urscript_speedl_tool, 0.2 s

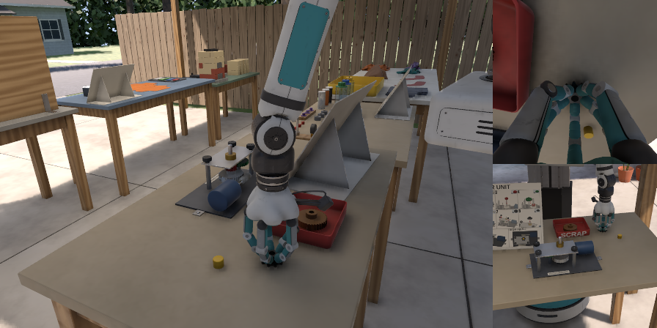R 41 419 563, 0 100 0, -89 0 -45, 17, tips 0 -16 146, 16 -5 146, 10 13 146, -10 13 146, -16 -5 146. Camera 438, -1 37 93, 100 3 0

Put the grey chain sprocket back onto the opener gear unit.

speedl(in_tool([-0.021, -0.003, -0.062, 0.00, 0.00, 0.00]), a=5)
rq_move(251)
set_thumb([0.000, 0.000, 0.000])
set_index([0.000, 0.000, 0.000])
set_middle([0.000, 0.000, 0.000])
set_ring([0.000, 0.000, 0.000])
set_little([0.000, 0.000, 0.000])
